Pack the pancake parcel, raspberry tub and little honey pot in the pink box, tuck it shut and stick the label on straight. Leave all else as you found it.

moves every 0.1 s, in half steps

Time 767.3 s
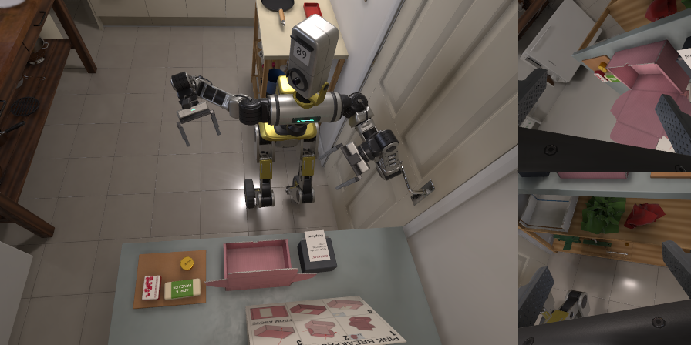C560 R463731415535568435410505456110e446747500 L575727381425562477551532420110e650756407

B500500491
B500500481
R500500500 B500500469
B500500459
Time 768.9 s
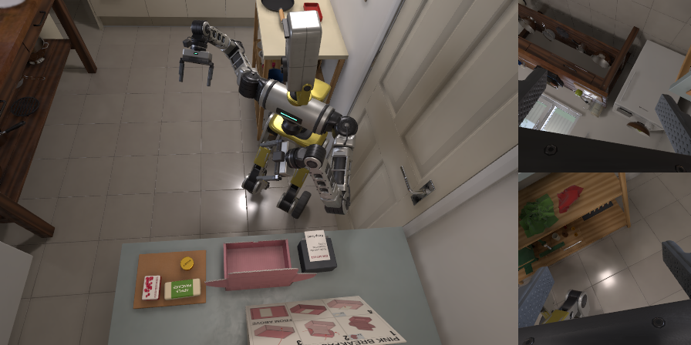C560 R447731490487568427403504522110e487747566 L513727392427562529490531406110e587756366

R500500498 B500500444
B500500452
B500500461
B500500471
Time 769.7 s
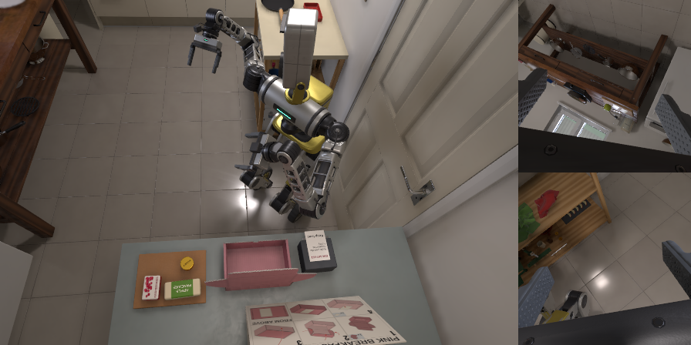C560 R451731509474567431408504539110e503747577 L498727401433562541473531409110e566756361

B536500500
B549500500
B556500501
B559500501
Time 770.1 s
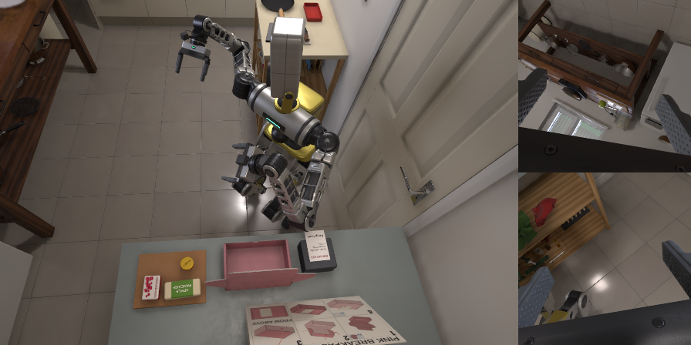C560 R437731495474568431408504539110e490747562 L485727387433562541473531409110e553756347

B556500501
B550500501
B540500500
B527500500
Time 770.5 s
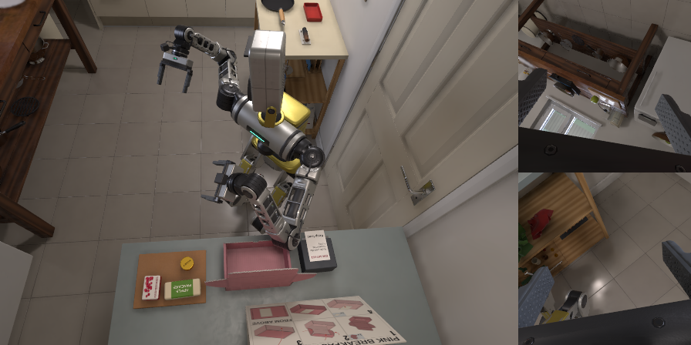C560 R422731478474568431408504539110e475747546 L470727370433562541473532409110e539756331

B511500501
B501500505
B498500512
B499500522
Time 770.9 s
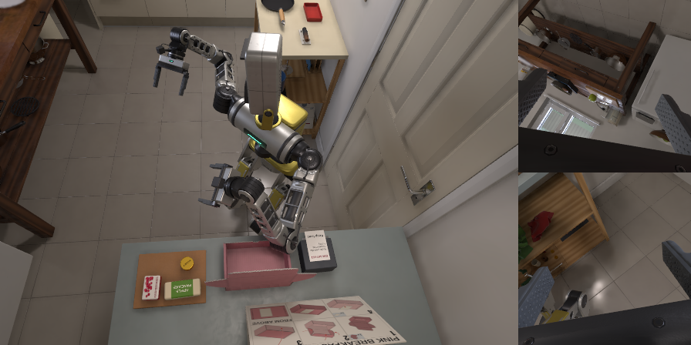C560 R420731475475568431407504538110e472747543 L470727368432562540474531409110e539756329

R498500496 L500500498 B500500533
B501500542
B501500550
R500500498 L500500498 B501500558
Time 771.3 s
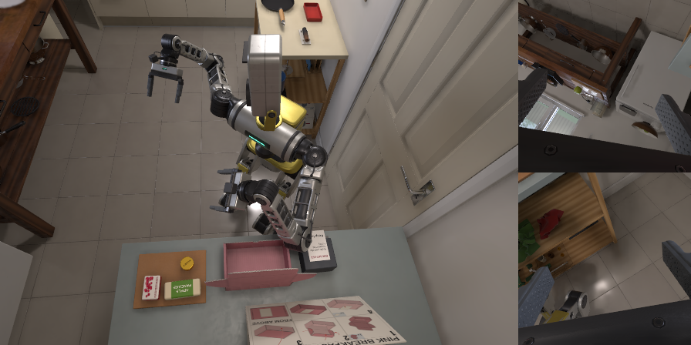C560 R417731461484568428404504526110e460747535 L479727361428562532486531406110e552756331

B500500565
B500500570
L502500500 B500500574
B500500578
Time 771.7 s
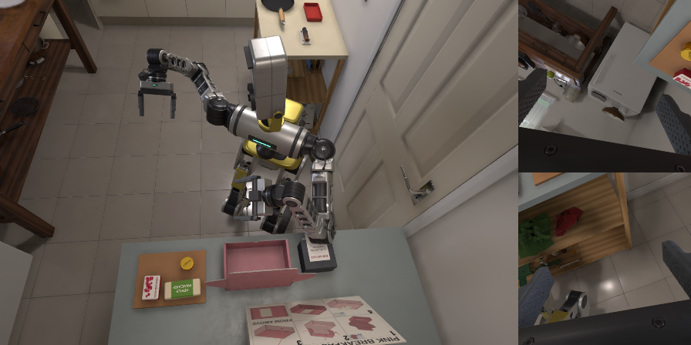C560 R415731437499568426400504506110e442746519 L497727352423562516505531405110e575756338

B500500580
B500500581
B500500581
B500500579
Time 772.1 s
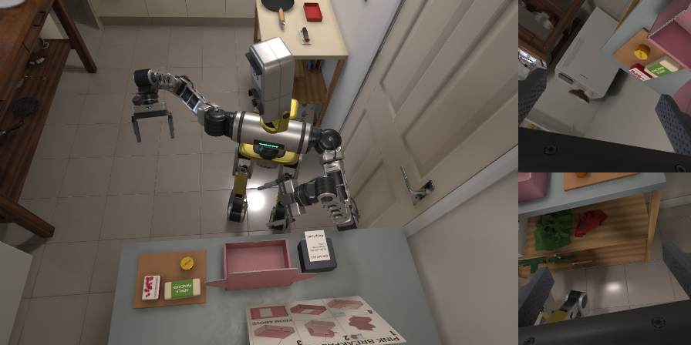C560 R420731410517568428402505481110e426746496 L520727347421562497528531409110e599756353

B500500576
B500500572
B500500567
B500500560
